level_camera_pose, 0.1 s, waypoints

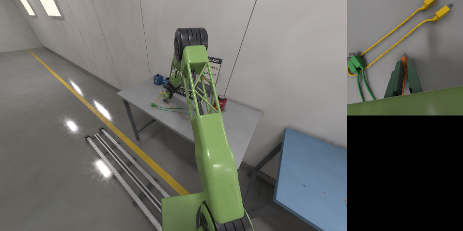R -90 648 963, -39 86 33, 64 0 77, 13. Base. Head -7 41. Camera 654, 0 66 75, 100 0 0
R477662491461586533564500577013 B500500500 E500500

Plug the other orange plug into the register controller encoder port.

R477657491461586533565499576000 E498500
